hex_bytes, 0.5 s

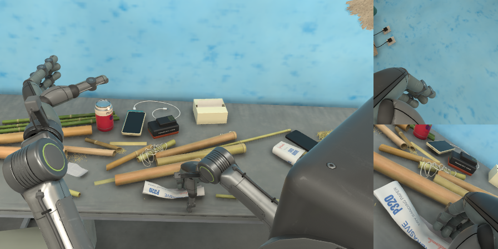R 40 821 790, -11 99 -5, -24 2 97, 80, tips 18 6 148, 25 105 149, 5 103 149, -15 106 145, -33 108 129. L -215 349 678, 50 -15 85, 86 0 -50, 114, tips 18 13 147, 25 -124 148, 5 -124 149, -15 -125 145, -33 -123 122. Camera 1641, 3 57 82, 100 -5 0

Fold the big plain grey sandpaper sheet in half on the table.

80084D7FF8177F17FC66C8028638008007AC7FD80580C7F18057A28008037AA802800800801800800800000800800800800800800800800800800800800800800800
